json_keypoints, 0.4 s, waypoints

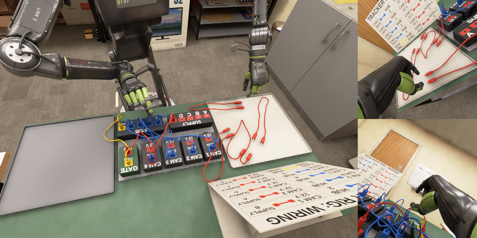R 497 -117 174, 87 6 -49, 50 -4 87, 19, tips 15 23 124, 15 70 125, 6 44 75, -10 40 66, -22 39 59. L 511 333 88, 0 0 -100, -96 26 0, 13, tips 15 -27 124, 15 -67 126, 6 -43 74, -10 -40 66, -21 -39 59. Base. Camera 831 -202 625, -49 29 -82, 45 89 5
{"right": {"points": [393.0, -124.0, 233.3, 487.5, -116.4, 157.1, 506.9, -118.0, 191.1], "thumb": [15.1, 22.7, 124.4], "index": [15.4, 69.8, 125.1], "middle": [6.0, 43.8, 74.5], "ring": [-9.5, 40.3, 65.6], "little": [-21.7, 39.4, 59.5]}, "left": {"points": [511.6, 333.1, 207.9, 495.4, 337.2, 88.0, 527.1, 328.5, 87.9], "thumb": [14.5, -27.3, 123.9], "index": [15.3, -67.0, 126.1], "middle": [6.4, -43.4, 74.2], "ring": [-9.7, -40.1, 65.8], "little": [-21.1, -39.2, 59.2]}, "base": [0.0, 0.0, 0.000]}

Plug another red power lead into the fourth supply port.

{"right": {"points": [393.0, -124.2, 233.2, 487.5, -116.7, 157.1, 506.8, -118.2, 190.8], "thumb": [15.2, 22.6, 124.0], "index": [14.9, 70.0, 125.0], "middle": [5.9, 43.0, 74.6], "ring": [-9.5, 39.9, 65.5], "little": [-21.5, 39.3, 59.5]}, "left": {"points": [510.8, 342.0, 206.2, 495.9, 347.1, 86.1, 526.5, 337.3, 86.2], "thumb": [15.5, -28.3, 124.9], "index": [15.8, -67.4, 126.0], "middle": [6.4, -43.5, 73.8], "ring": [-9.7, -40.4, 65.0], "little": [-20.9, -39.2, 59.2]}, "base": [0.0, 0.1, 0.000]}
